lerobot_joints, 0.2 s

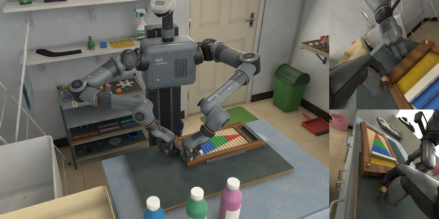R joints 33 70 -50 131 65 -49 4, 472 -114 914, 1 -1 -100, 49 87 0, 29, tips 17 24 124, 26 69 125, 6 69 125, -13 41 67. L joints 86 42 -87 86 120 -46 -43, 583 -35 948, 1 -1 -100, 1 100 -1, 10, tips 16 -34 123, 25 -61 124, 6 -60 124, -14 -43 56. Torso joints 672. Base. Camera 1466 -337 1748, -84 18 -52, 23 97 -2
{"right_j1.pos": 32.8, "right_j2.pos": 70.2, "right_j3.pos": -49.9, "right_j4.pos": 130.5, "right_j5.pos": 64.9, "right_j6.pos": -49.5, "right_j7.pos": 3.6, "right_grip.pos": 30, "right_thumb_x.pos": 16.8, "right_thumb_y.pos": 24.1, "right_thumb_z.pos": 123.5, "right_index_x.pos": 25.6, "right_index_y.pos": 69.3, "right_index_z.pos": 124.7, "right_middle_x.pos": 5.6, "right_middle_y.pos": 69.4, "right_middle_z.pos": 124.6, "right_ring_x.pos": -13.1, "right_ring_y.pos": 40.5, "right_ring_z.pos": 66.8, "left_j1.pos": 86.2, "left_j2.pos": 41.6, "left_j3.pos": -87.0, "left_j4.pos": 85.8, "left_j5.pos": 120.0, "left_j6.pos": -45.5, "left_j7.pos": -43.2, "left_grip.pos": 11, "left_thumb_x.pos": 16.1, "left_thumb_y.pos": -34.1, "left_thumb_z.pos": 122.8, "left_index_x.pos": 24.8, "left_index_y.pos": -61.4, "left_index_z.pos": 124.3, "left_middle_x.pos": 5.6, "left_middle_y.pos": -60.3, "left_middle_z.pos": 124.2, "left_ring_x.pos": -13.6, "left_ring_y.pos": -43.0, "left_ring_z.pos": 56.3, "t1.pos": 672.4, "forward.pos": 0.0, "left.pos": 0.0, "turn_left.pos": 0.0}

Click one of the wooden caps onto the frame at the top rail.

{"right_j1.pos": 32.6, "right_j2.pos": 70.0, "right_j3.pos": -50.2, "right_j4.pos": 130.1, "right_j5.pos": 64.9, "right_j6.pos": -49.4, "right_j7.pos": 3.3, "right_grip.pos": 35, "right_thumb_x.pos": 16.4, "right_thumb_y.pos": 21.0, "right_thumb_z.pos": 123.8, "right_index_x.pos": 25.5, "right_index_y.pos": 71.6, "right_index_z.pos": 125.0, "right_middle_x.pos": 5.6, "right_middle_y.pos": 70.2, "right_middle_z.pos": 124.7, "right_ring_x.pos": -13.2, "right_ring_y.pos": 40.5, "right_ring_z.pos": 66.9, "left_j1.pos": 85.5, "left_j2.pos": 40.9, "left_j3.pos": -87.1, "left_j4.pos": 84.9, "left_j5.pos": 119.7, "left_j6.pos": -45.4, "left_j7.pos": -43.7, "left_grip.pos": 0, "left_thumb_x.pos": 20.2, "left_thumb_y.pos": -59.1, "left_thumb_z.pos": 112.8, "left_index_x.pos": 23.8, "left_index_y.pos": -47.5, "left_index_z.pos": 119.0, "left_middle_x.pos": 5.6, "left_middle_y.pos": -47.6, "left_middle_z.pos": 118.1, "left_ring_x.pos": -13.4, "left_ring_y.pos": -42.6, "left_ring_z.pos": 56.7, "t1.pos": 671.9, "forward.pos": 0.0, "left.pos": 0.0, "turn_left.pos": 0.0}
